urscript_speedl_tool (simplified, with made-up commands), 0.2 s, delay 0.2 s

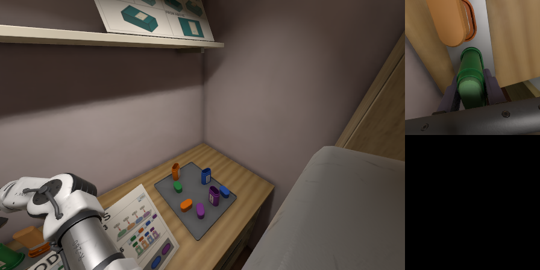R -680 557 178, -2 100 0, 58 1 -82, 35. Base. Head -42 31. Camera 651, 0 51 86, 100 0 0

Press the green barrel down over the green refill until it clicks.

speedl(in_tool([0.000, 0.000, 0.000, 0.00, 0.00, 0.00]), a=5)
rq_move(140)
set_base([0.000, 0.000, 0.00])
set_head([0.00, 0.00])
